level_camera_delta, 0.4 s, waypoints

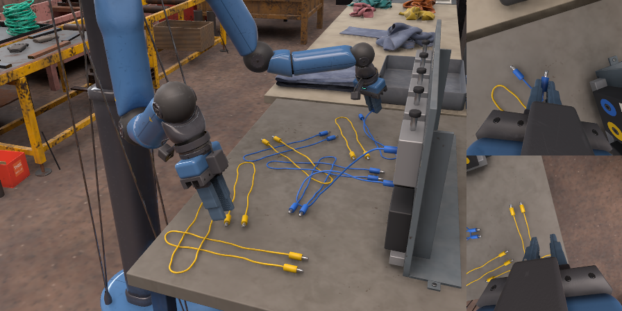R -41 510 766, 34 93 -17, -45 0 -89, 24. L 458 614 1513, 34 90 28, 63 0 -78, 13. Base. Camera 681, -2 46 89, 100 4 0

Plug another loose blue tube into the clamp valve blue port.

L492496467500554500487 B500500500
